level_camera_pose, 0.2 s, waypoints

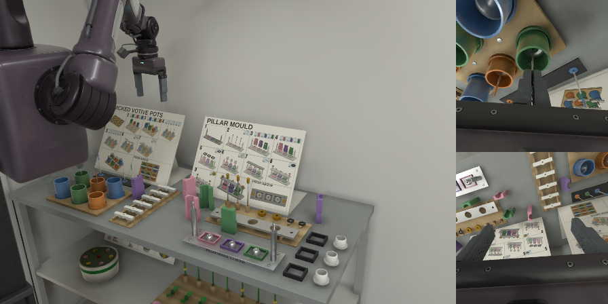R -255 308 1298, 0 100 0, -75 0 67, 110. L -603 624 1487, 30 95 8, -25 0 97, 2. Base. Camera 729, -1 37 93, 100 3 0
R436577574500600500425500567110 L349656622530595508475500597002 B500500500

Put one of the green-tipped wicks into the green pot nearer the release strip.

L349657622530595508475500597000
